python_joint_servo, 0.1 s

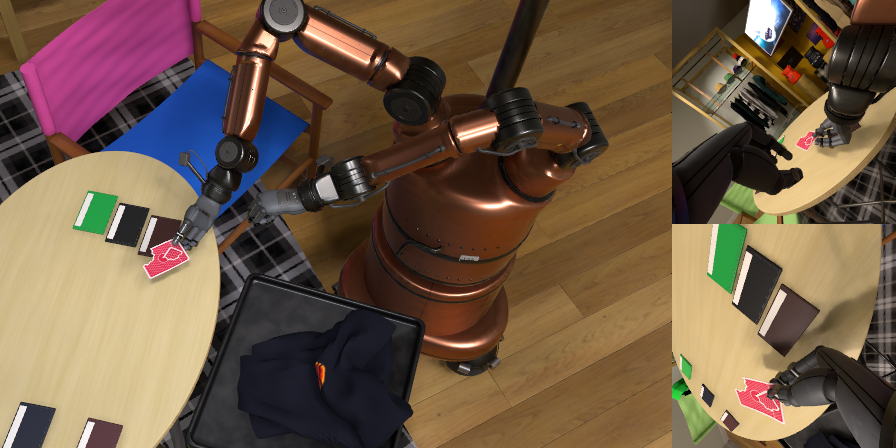R joints 96 47 65 112 35 -22 73, 465 -540 867, 98 -22 -2, -5 -13 -99, 0, tips 13 33 106, 18 43 106, 3 41 107, -10 38 102. L joints -47 59 6 80 13 -3 -32, 418 -381 965, 18 -38 -91, -43 80 -41, 6, tips 12 -26 104, 13 -53 106, 6 -36 62, -8 -34 56. Torso joints 24. Camera 1209 -96 2262, -54 -9 -84, -29 95 8
right.servo_j([1.683, 0.828, 1.140, 1.959, 0.618, -0.386, 1.282])
right.gripper.move(0.000)
right.move_thumb(0.013, 0.033, 0.106)
right.move_index(0.018, 0.043, 0.106)
right.move_middle(0.003, 0.041, 0.107)
right.move_ring(-0.010, 0.038, 0.102)
left.servo_j([-0.822, 1.031, 0.111, 1.397, 0.225, -0.046, -0.554])
left.gripper.move(0.006)
left.move_thumb(0.012, -0.026, 0.104)
left.move_index(0.013, -0.053, 0.106)
left.move_middle(0.006, -0.036, 0.062)
left.move_ring(-0.008, -0.034, 0.056)
torso.move(0.024)

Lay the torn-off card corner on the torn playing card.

right.servo_j([1.551, 0.853, 1.070, 1.833, 0.695, -0.449, 1.287])
right.move_thumb(0.013, 0.043, 0.103)
right.move_index(0.017, 0.037, 0.104)
right.move_middle(0.004, 0.037, 0.104)
right.move_ring(-0.010, 0.039, 0.102)
left.servo_j([-0.845, 0.938, 0.071, 1.526, 0.246, -0.088, -0.538])
left.move_index(0.013, -0.053, 0.105)
left.move_middle(0.006, -0.036, 0.061)
left.move_ring(-0.008, -0.034, 0.055)
